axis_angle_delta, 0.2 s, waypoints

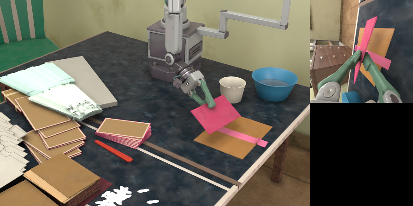R 381 339 611, 25 79 -56, -15 -54 -83, 1. Camera 1573 822 1333, -75 -44 -49, -50 86 -1

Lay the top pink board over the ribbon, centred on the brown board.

position: -1.4 3.2 -1.1; rotation: 0.06 -0.02 1.00 7.5; gripper: 0.0
